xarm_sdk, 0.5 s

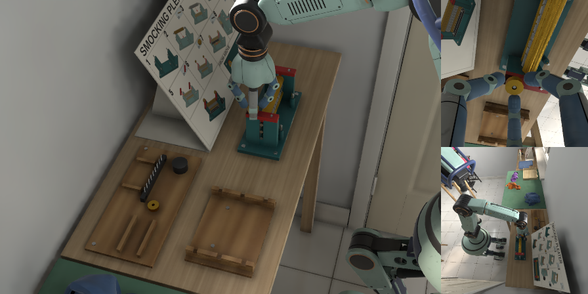R 445 -21 114, 0 0 -100, -97 24 0, 30, tips 0 -23 146, 20 11 146, -20 11 147. Base. Camera 171 927 1051, 24 -64 -73, -95 -31 -4
arm.set_servo_cartesian([444.9, -20.9, 114.3, 179.8, -0.1, -103.9])
arm.set_gripper_position(180)
arm.move_thumb(0.0, -22.9, 146.4)
arm.move_index(20.2, 11.3, 146.2)
arm.move_middle(-20.1, 11.4, 146.5)
base.move(0.0, 0.0, 0.0)

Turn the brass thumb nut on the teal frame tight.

arm.set_servo_cartesian([444.9, -20.9, 114.2, 179.8, -0.1, -108.1])
arm.set_gripper_position(39)
arm.move_thumb(0.0, -18.4, 146.6)
arm.move_index(13.5, 7.9, 146.3)
arm.move_middle(-13.3, 7.4, 146.6)
base.move(-0.2, 0.0, 0.0)
